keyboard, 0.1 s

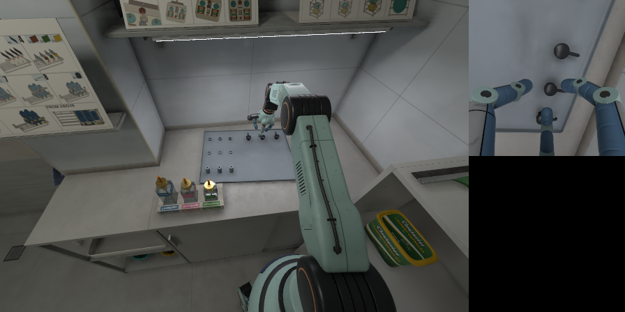R 147 641 735, -11 98 16, 23 -13 96, 46, tips 0 -31 146, 27 15 146, -27 16 146. Base. Camera 1561, 0 76 65, 100 0 0

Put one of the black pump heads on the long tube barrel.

> d7 f10 w7
